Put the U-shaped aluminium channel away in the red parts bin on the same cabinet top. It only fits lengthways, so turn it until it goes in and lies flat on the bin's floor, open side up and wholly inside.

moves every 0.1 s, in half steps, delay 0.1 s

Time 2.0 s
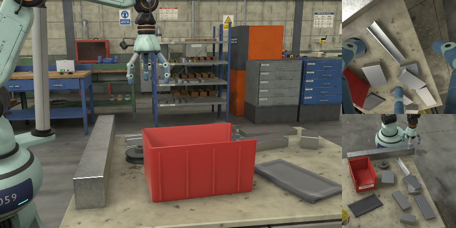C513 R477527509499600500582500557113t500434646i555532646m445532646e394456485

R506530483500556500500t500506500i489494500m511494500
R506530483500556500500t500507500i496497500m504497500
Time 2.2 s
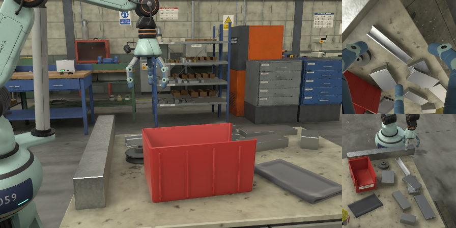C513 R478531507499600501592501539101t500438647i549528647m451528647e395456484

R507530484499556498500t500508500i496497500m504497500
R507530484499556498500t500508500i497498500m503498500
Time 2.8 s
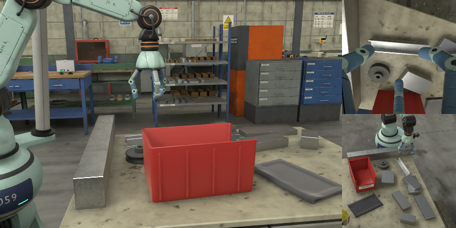C513 R480540502499600500598501481069t500450647i534519645m466519645e397457483

R507530484499556498500t500497500
R505532485499556498500
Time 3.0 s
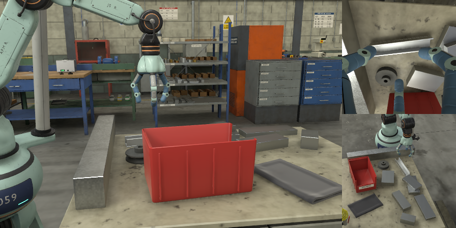C513 R481543501499600500592501460081t500449646i541524646m459524646e399458483

R506532487500556500500
R506530487500556500500
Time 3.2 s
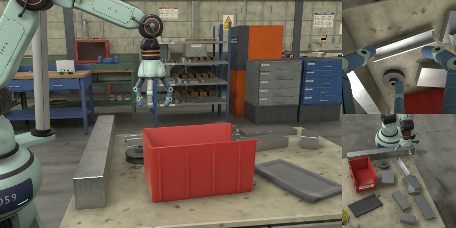C513 R481547499500600500581500441084t500449646i543525646m457525646e399459482

R506530487499556498500
R505532485499556498500
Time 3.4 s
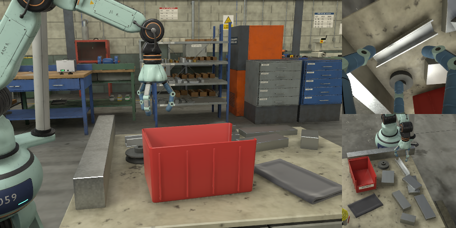C513 R482551497500600500562500422085t500449646i543525646m457525646e401460482

R506530487500550500500
R505530491500546500500
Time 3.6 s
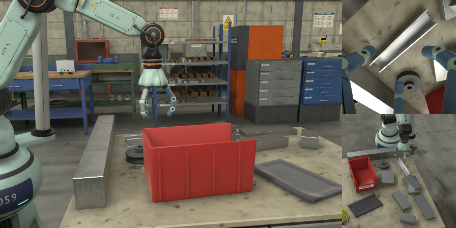C513 R482554496500600500550500413085t500449646i543525646m457525646e402460482

R504526494500534500500
R500524496500520500500
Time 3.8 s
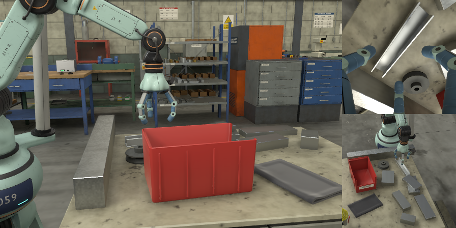C513 R483557495499600500535500406085t500449646i543525646m457525646e404461481

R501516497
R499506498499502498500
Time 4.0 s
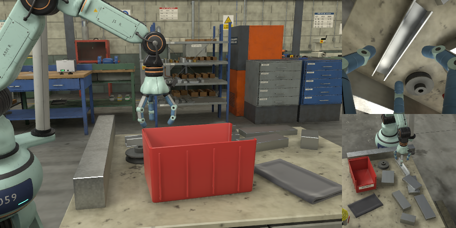C513 R483560495499600500529500404085t500449646i543525646m457525646e405462481

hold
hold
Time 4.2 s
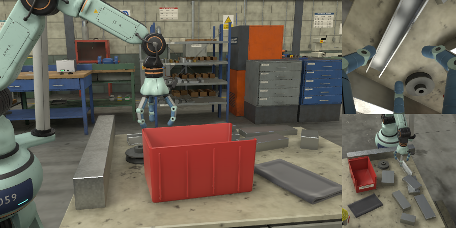C513 R483560495500600500529500404085t500449646i543525646m457525646e404462481

hold
R501502504t500501500i499499500m501499500
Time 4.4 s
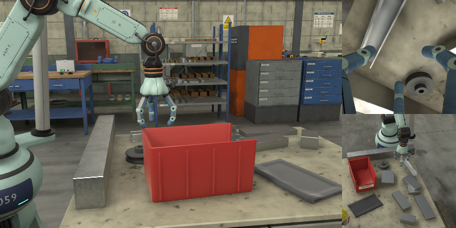C513 R483560495500600500529500404085t500449646i543525646m457525646e404462481

R504506516t500503500i497498500m503498500
R506512532t500507500i492495500m508495500
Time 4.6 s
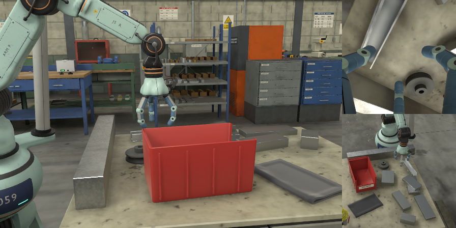C513 R483560496500600500529500404083t500450646i543524646m457524646e405462482

R509526550500502500500t500502500i498499500m502499500
R511540556t500507499i492496499m508496499
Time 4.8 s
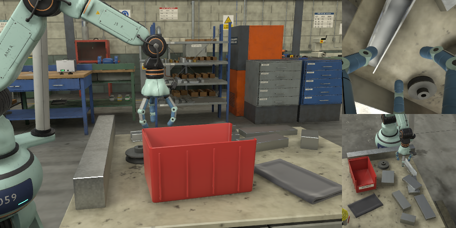C513 R484562500500600500529500404075t500453646i539522646m461522646e406463483

R506548536502502499500t500499500i502501500m498501500
R501546514t500505500i495497500m505497500
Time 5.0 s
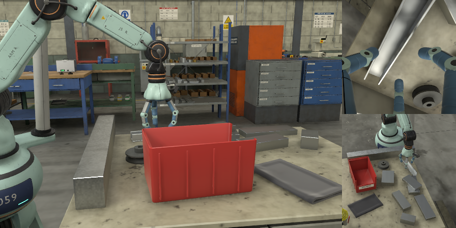C513 R485567505500600499528500404070t500456646i537521646m463521646e409465486

R501536502t500511501i490494501m510494501
R500526500500500500500i490494500m510494500
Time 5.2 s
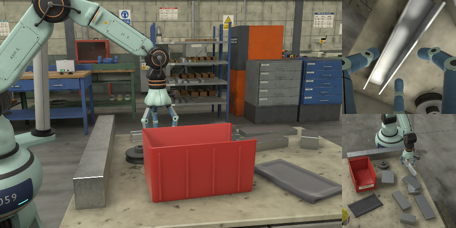C513 R485572506500600500528500404064t500459647i534520646m466520646e411467487

R500514500t500498500i490494500m510494500
Rt500501499i499499499m501499499
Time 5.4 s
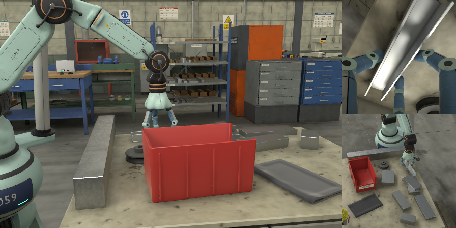C513 R485574506500600500527500404053t500464647i529517647m471518647e412468487

Rt500506498i496497498m504496498
Rt500516496i489493495m512493495
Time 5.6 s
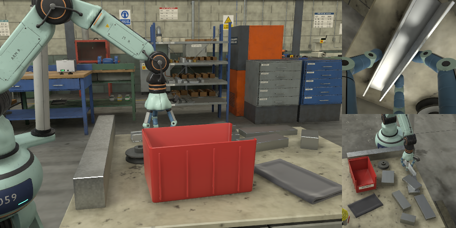C513 R485574506500600500527500404051t500462646i527516646m473516646e412468487

R500500500i488493496
Rt500513497m510492496
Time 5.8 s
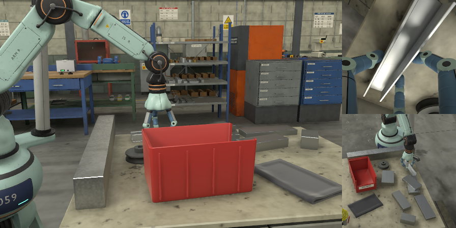C513 R485574506500600500527500404045t500464646i523515645m477516645e412468487

Rt500513497i494492498m505492498
Ri497492498m503492498
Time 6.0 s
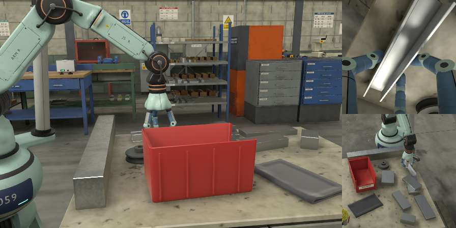C513 R485574506500600500527500404042t500464646i520515644m480516644e412468487

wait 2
R500488500i498491498m502491498
R500472500
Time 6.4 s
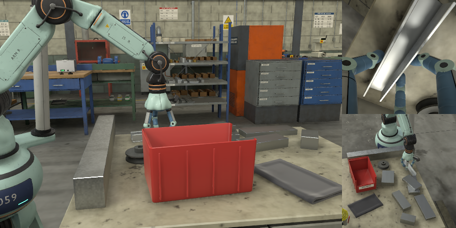C513 R485573506500600500527500404042t500464647i520515644m479515644e412468487

R500450500
R501430497
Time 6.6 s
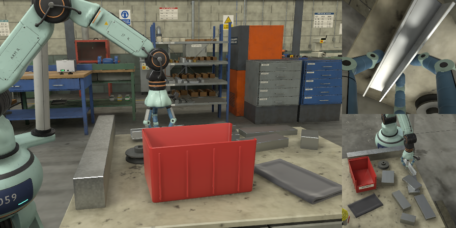C513 R485570506500600500528500404042t500464647i520515644m479515644e411467486

R505412490i499491498m501491498
R509398479
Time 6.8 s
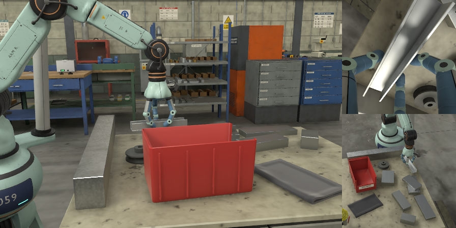C513 R485562506500600500528500404042t500464647i520514644m479515644e408465486

R514400458501502502500
R520412441
